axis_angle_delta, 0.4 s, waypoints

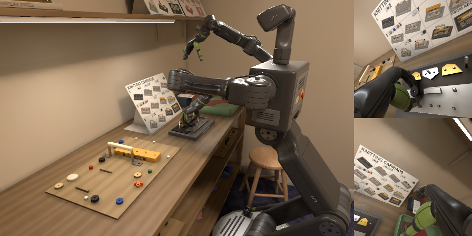R 563 -179 383, 0 0 -100, 100 0 0, 96, tips 15 -12 123, 21 106 124, 4 106 125, -13 107 122, -28 104 102. L 450 9 55, -1 0 -100, -85 -53 1, 30, tips 15 -24 124, 24 -69 125, 6 -69 125, -10 -40 65, -21 -39 59. Base. Camera -220 1031 574, 56 -74 -37, -80 -59 -1

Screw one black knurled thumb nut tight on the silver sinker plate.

right position: 0.0 0.1 0.1; rotation: -0.45 -0.87 0.22 0.1; thumb: 0.0 0.0 0.0
left position: -0.1 -0.1 0.0; rotation: 0.02 -0.01 1.00 34.7; gripper: 2.9; thumb: 0.0 0.0 0.0; index: 0.0 0.1 0.0; ring: 0.0 0.0 0.0; little: 0.0 0.0 0.1
base: 0.0 -0.1 0.0
